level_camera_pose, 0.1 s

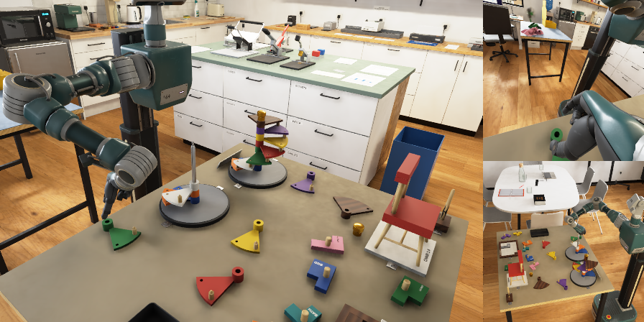R -344 550 738, -41 91 -11, -28 -1 96, 36, tips 15 11 124, 15 82 126, 6 43 74, -10 40 66, -21 39 60. Base. Camera 623, 2 48 88, 100 -4 0
R414638434459591489472499596036t500500500i500500500m500500500r500500500l500500500 B500500500

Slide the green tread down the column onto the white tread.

R414641434459590489473500596036r500500499
